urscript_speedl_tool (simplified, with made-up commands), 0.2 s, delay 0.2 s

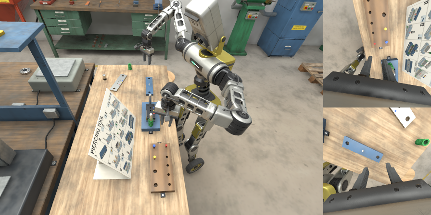R -74 729 1175, 0 100 0, -68 0 73, 49. L 60 677 534, 0 100 -1, -96 1 29, 29. Base. Camera 921, 4 73 69, 100 -5 0

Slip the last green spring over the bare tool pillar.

right: speedl(in_tool([0.000, 0.000, 0.000, 0.00, 0.00, 0.00]), a=5)
right: rq_move(140)
left: speedl(in_tool([0.002, -0.003, 0.001, 0.00, 0.00, 0.00]), a=5)
left: rq_move(189)
set_base([0.000, 0.000, -0.27])
